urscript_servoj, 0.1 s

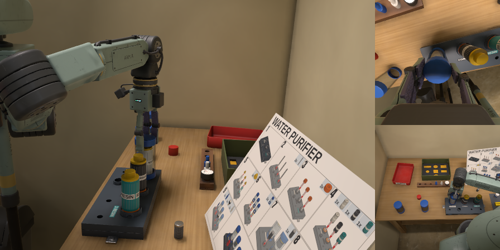R joints 83 110 -63 135 123 -93 87, 516 -39 140, 0 0 -100, -49 -87 0, 56. Torso joints 608. Base. Camera 437 -935 459, 20 94 -29, 98 -20 4
servoj([1.4456, 1.9245, -1.1022, 2.3510, 2.1434, -1.6291, 1.5187])
rq_move(136)
set_torso([0.608])
set_base([0.000, 0.000, 0.0000])

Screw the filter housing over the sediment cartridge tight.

servoj([1.4532, 1.9263, -1.1064, 2.3477, 2.1509, -1.6240, 2.0308])
rq_move(156)
